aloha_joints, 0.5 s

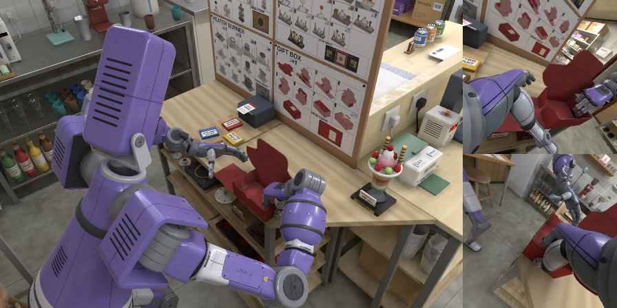R joints 70 35 -39 96 86 -89 -57, 471 -101 878, -1 3 -100, -15 99 3, 1, tips 17 40 123, 23 57 125, 7 55 123, -10 43 56. L joints 89 73 -94 119 140 1 3, 461 115 921, -1 -90 -44, -100 0 4, 96, tips 15 31 112, 21 -124 112, 4 -125 113, -13 -126 109. Torso joints 413. Base. Camera -55 -660 1800, 42 62 -66, 80 -60 -6
[1.558, 1.277, -1.634, 2.080, 2.435, 0.009, 0.045, 1.00, 0.015, 0.031, 0.112, 0.021, -0.124, 0.112, 0.004, -0.125, 0.113, -0.013, -0.126, 0.109, 1.224, 0.605, -0.675, 1.668, 1.498, -1.547, -0.987, 0.02, 0.017, 0.040, 0.123, 0.023, 0.057, 0.125, 0.007, 0.055, 0.123, -0.010, 0.043, 0.056, 0.413, 0.000, 0.000, 0.000]

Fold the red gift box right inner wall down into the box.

[0.779, 1.397, -0.851, 2.168, 2.441, -0.050, -0.278, 1.00, 0.015, 0.031, 0.112, 0.021, -0.124, 0.112, 0.004, -0.124, 0.114, -0.013, -0.126, 0.109, 1.182, 0.636, -0.662, 1.746, 1.481, -1.515, -0.922, 0.00, 0.018, 0.054, 0.118, 0.022, 0.050, 0.122, 0.006, 0.049, 0.121, -0.010, 0.043, 0.056, 0.413, 0.000, 0.000, 0.000]
